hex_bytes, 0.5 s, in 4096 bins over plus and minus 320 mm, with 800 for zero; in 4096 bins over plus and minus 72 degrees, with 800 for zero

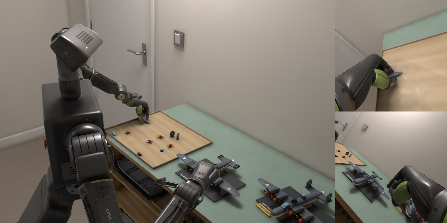R 142 810 1085, 29 76 58, 36 -65 67, 0, tips 21 44 80, 18 48 124, 6 44 74, -10 40 66, -22 38 59. L -111 947 1787, 23 97 -13, -59 3 -81, 6, tips 15 -31 125, 16 -60 126, 6 -44 74, -10 -40 66, -21 -39 59. Base. Camera 969, 0 45 89, 100 -1 0

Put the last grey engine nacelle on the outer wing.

800800800800800800FFF800800800800800800800800800800800800800800800800800800800800800FFF8037D37F58068247F28017FF7DB8008007E68047F97E6800800800
